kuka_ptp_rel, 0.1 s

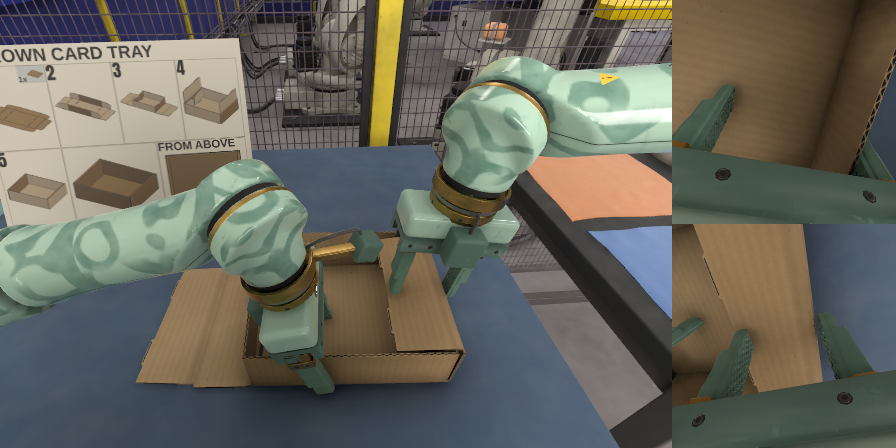R joints 136 38 -110 113 -95 84 45, 514 -124 69, 1 14 -99, 0 -99 -14, 58. L joints 96 23 -75 115 -133 107 -36, 470 1 16, 1 -26 -97, -100 2 -2, 82. Torso joints 126. Base. Head -3 40. Camera 257 -4 383, 77 -4 -64, -5 -100 0

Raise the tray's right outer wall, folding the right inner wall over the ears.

R: PTP_REL {A1 0.25, A2 -0.79, A3 -0.59, A4 -0.31, A5 -0.40, A6 0.87, A7 -0.01}
R: GRIP(57.5)
L: GRIP(81.0)
